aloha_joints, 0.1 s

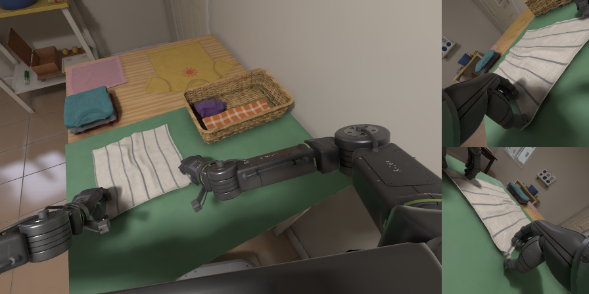R joints 60 29 -101 118 7 -60 74, 411 45 817, 17 13 -98, 77 60 21, 35, tips 12 16 104, 18 64 105, 3 64 105, -11 63 102, -23 65 92. L joints 40 84 -87 138 3 -57 91, 351 287 813, 6 1 -100, -100 -6 -6, 40, tips 12 -12 103, 18 -65 105, 3 -63 105, -11 -64 102, -23 -65 92. Torso joints 713. Base. Head -8 55. Camera 124 -9 1373, 57 -8 -82, -14 -99 0
[0.695, 1.459, -1.525, 2.414, 0.045, -1.002, 1.586, 0.50, 0.012, -0.012, 0.103, 0.018, -0.065, 0.105, 0.003, -0.063, 0.105, -0.011, -0.064, 0.102, -0.023, -0.065, 0.092, 1.052, 0.502, -1.762, 2.066, 0.127, -1.047, 1.284, 0.43, 0.012, 0.016, 0.104, 0.018, 0.064, 0.105, 0.003, 0.064, 0.105, -0.011, 0.063, 0.102, -0.023, 0.065, 0.092, 0.713, 0.000, 0.000, 0.000, -0.139, 0.958]

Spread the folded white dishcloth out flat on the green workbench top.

[0.683, 1.469, -1.531, 2.424, 0.020, -1.001, 1.600, 0.44, 0.012, -0.020, 0.103, 0.018, -0.064, 0.105, 0.003, -0.062, 0.105, -0.011, -0.060, 0.102, -0.023, -0.062, 0.092, 1.048, 0.512, -1.764, 2.078, 0.121, -1.050, 1.285, 0.48, 0.013, 0.012, 0.105, 0.018, 0.064, 0.106, 0.003, 0.064, 0.105, -0.010, 0.064, 0.102, -0.023, 0.066, 0.092, 0.713, 0.000, 0.000, 0.000, -0.138, 0.958]
